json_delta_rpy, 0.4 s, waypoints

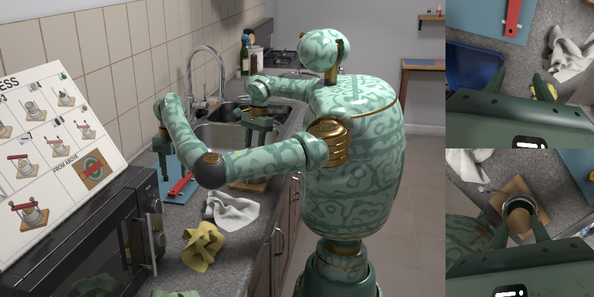R 322 -56 129, 9 15 -98, 85 -53 0, 46. L 527 193 140, 1 1 -100, -100 5 -1, 57. Base. Camera 59 1314 726, 24 -89 -39, -97 -25 -4

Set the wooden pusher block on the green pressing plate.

{"right": {"position": {"x": -0.6, "y": 0.1, "z": -5.5}, "grip": 0.32}, "left": {"position": {"x": 0.1, "y": 0.1, "z": 0.0}}, "base": {"forward": -0.2, "left": 0.0, "turn_left": 0.0}}
